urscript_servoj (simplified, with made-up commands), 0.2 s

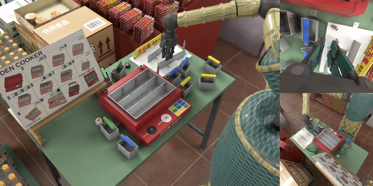R joints 119 61 52 103 -79 -75 -40, 722 -421 150, 0 0 -100, 97 -25 0, 18. Torso joints 665. Base. Camera 79 664 1233, 41 -52 -75, -79 -61 0
servoj([2.0758, 1.0705, 0.9046, 1.7965, -1.3833, -1.3080, -0.7010])
rq_move(214)
set_torso([0.665])
set_base([0.000, 0.000, 0.0000])

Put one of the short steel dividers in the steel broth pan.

servoj([2.0564, 1.1039, 0.9013, 1.6968, -1.3829, -1.3244, -0.7997])
set_base([0.000, 0.000, -0.0003])
